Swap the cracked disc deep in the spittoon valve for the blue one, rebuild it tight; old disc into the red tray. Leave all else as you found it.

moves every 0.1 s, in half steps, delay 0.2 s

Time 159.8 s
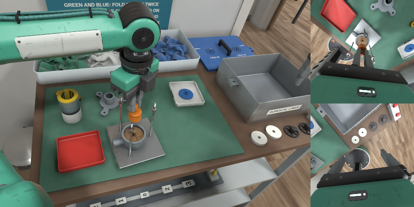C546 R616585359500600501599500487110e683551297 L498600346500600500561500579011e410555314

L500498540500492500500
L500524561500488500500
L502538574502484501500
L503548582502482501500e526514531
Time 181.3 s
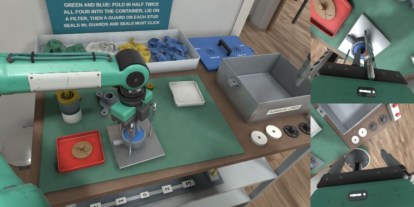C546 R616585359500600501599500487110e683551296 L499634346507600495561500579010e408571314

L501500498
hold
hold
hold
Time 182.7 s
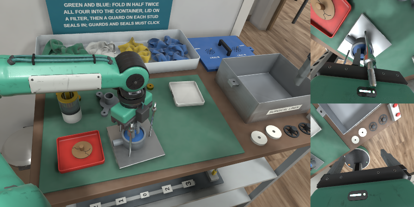C546 R616585359500600501599500487110e683551296 L499634346507600495561500579010e408571314

hold
hold
L500496497
L500480497
L500456497
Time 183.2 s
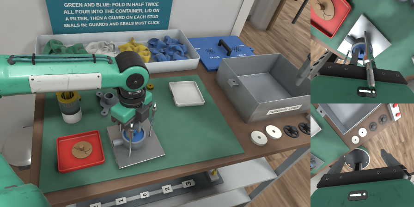C546 R616585359500600501599500487110e683551296 L499634346507600495561500579021e408571314

L500428497
L501406498
L503396497e506462502
L501400498e506460502
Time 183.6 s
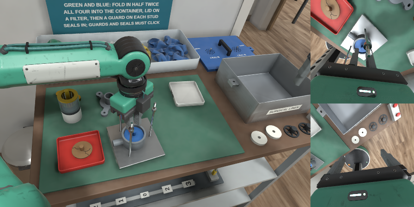C546 R616585359500600501599500487110e683551296 L498620346507600495561500579021e408566314

L501428511e512468508
L501466527502500501503
L500502552
L500526574502500504500
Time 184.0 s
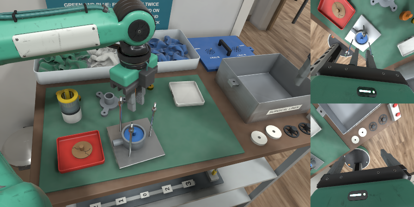C546 R616585359500600501599500487110e683551296 L499605350507600496561499579024e410560315

L499540589
L500544595505500504504e537510537
L498548597505500504500
L499548599505500504500
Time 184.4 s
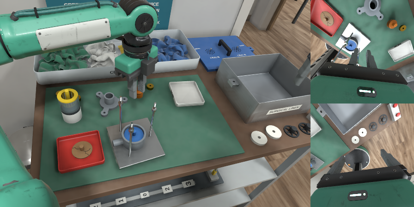C546 R616585359500600501599500487110e683551297 L499612368504600496561501579028e416562322

L499550599505500504500
L500550598506500502500
L499544584506500502500e546512535
L499534565505500504500e540508530
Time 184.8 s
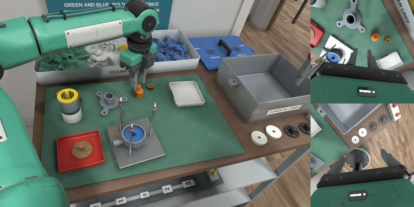C546 R616585359500600501599500487110e683551296 L499625392502600498561501579028e426567330

L500518537
hold
hold
hold
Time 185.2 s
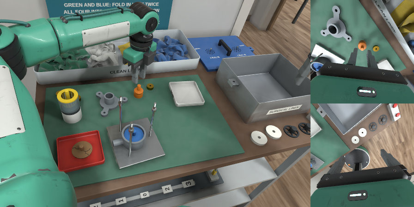C546 R616585359500600501599500487110e683550296 L499628399500600499561501579028e431568334

L501514498
L503530497
L503532497
L500526497
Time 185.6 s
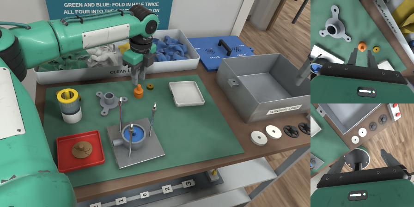C546 R616585359500600501599500487110e683550296 L499631399500600500561500579028e431569334

L500520497
L500514497
L500508497
hold
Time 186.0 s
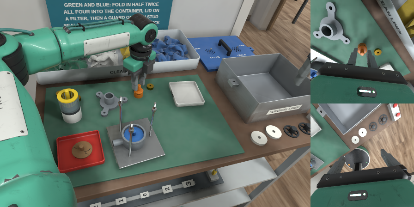C546 R616585359500600501599500487110e683550296 L499637398500600500561500579028e431572334

hold
L501498498500500500471
hold
hold
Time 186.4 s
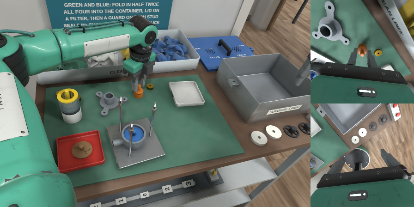C546 R616585359500600501599500487110e683550296 L499637398500600499561500579011e431572334

L498498499
hold
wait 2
L501470490
L500440479
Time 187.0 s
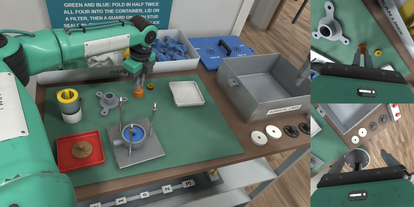C546 R616585359500600501599500487110e683550296 L499637398500600499561501579011e431572334

L500422455e481462486
L498418435
L499418422
L500424418
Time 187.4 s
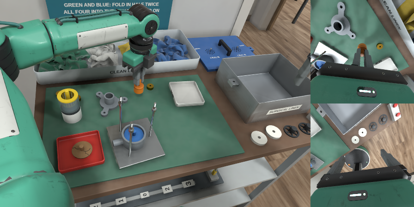C546 R616585359500600501599500487110e683550296 L499620388500600500561500579011e426565330

L501428413
L499430409e470474471
L500432408e474470472
L500436405e477470472
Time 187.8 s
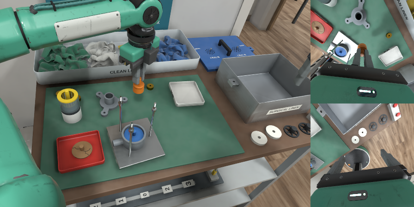C546 R616585359500600501599500487110e683550296 L499607372500600500561500579011e418559324

L500444408
L500450415
L499470431
L499490449
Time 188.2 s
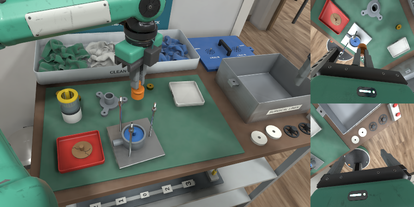C546 R616585359500600501599500487110e683550296 L498594353500600501561499579011e413554317

L501498472
L501498490
hold
hold
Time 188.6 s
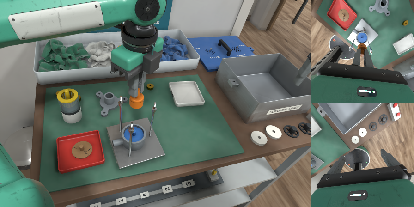C546 R616585359500600501599500487110e683550297 L498593346500600500561500579011e411554315

L498518499
L497538500
L497556500
L500566500e494522500
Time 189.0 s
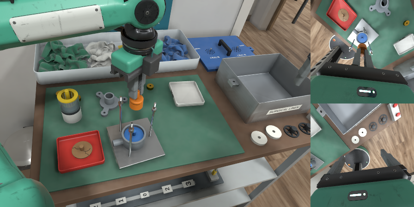C546 R616585359500600501599500487110e683550296 L498597346500600500561500579011e411556315

L500572497
L500572497
L500564497
L501550498
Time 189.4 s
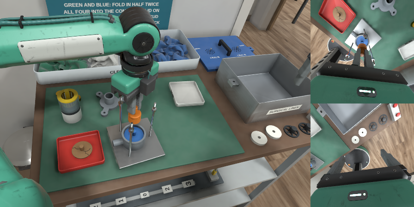C546 R616585359500600501599500487110e683550296 L498613347500600500561500579011e409562315

L501526498
hold
L500498497
hold
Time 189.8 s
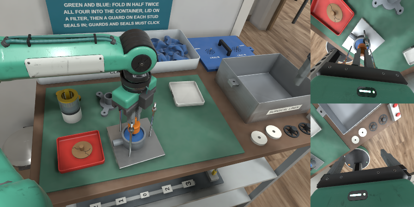C546 R616585359500600501599500487110e683550296 L498620347500600500561500579011e409565316

hold
L503502497
L503506497
L503508497
L501508498
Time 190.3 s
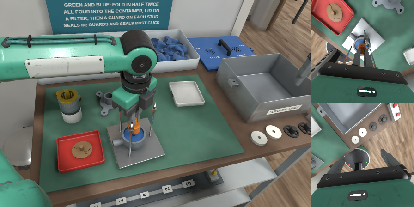C546 R616585359500600501599500487110e683550296 L498621346500600500561500579011e409565316

L500508497
L500508497
L500508497
L501508498
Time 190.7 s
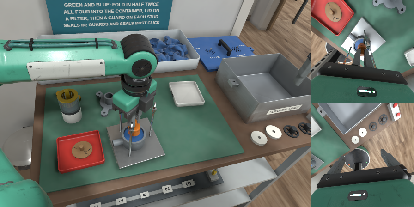C546 R616585359500600501599500487110e683550296 L498623346500600500561500579011e410566316

L501508498
L501508498
L500508497
L500508497
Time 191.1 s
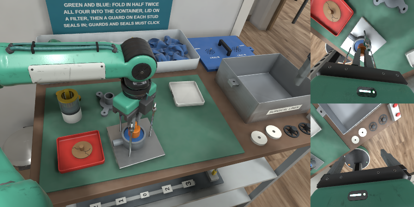C546 R616585359500600501599500487110e683550296 L498625346500600500561500579011e410567316

hold
L500498497
hold
hold
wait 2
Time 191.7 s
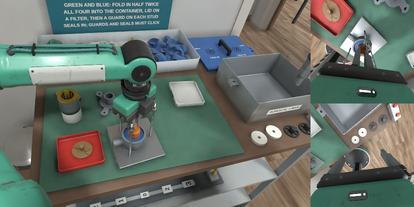C546 R616585359500600501599500487110e683550296 L498626346500600500561500579011e410567316

hold
L501498498500500500519
hold
hold
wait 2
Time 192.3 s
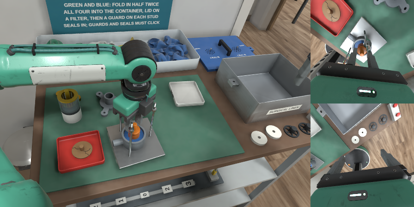C546 R616585359500600501599500487110e683550296 L498626346500600500561500579030e410567316

L500486497
L500466497
L498442499
L498422499
L498418499
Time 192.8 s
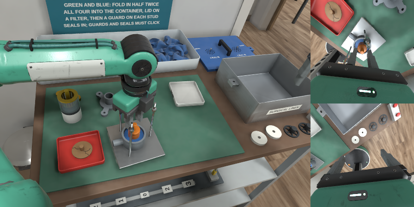C546 R616585359500600501599500487110e683550296 L498619346500600500561500579030e410565316

L498426499500500500506
L483450504e497480492
L464480511500498500510e484490478
L441500523500496500500
